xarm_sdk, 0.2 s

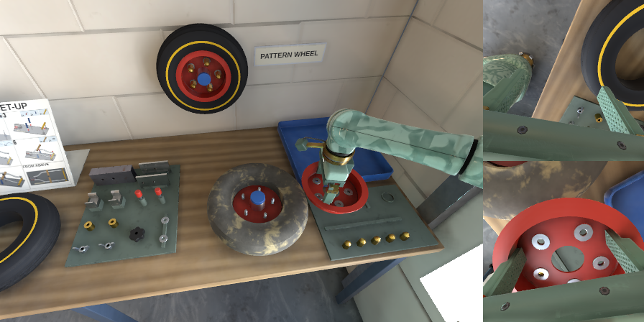R 466 -295 149, 1 0 -100, 96 -27 1, 105. L 317 553 201, -1 0 -100, 98 18 -1, 96. Base. Head -9 47. Camera 110 -12 676, 67 -10 -73, -15 -99 0
right.set_servo_cartesian([465.8, -295.2, 148.6, 179.7, -0.1, 74.1])
right.set_gripper_position(814)
left.set_servo_cartesian([317.2, 553.2, 200.8, -179.7, 0.0, 100.1])
left.set_gripper_position(742)
base.move(0.0, 0.0, 0.0)
head.move(-8.6, 47.1)

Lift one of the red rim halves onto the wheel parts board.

right.set_servo_cartesian([461.5, -346.0, 149.2, 179.7, -0.1, 69.6])
right.set_gripper_position(847)
left.set_servo_cartesian([317.2, 553.5, 200.6, -179.7, 0.0, 100.1])
base.move(0.1, -0.1, 0.0)
head.move(-8.8, 47.0)
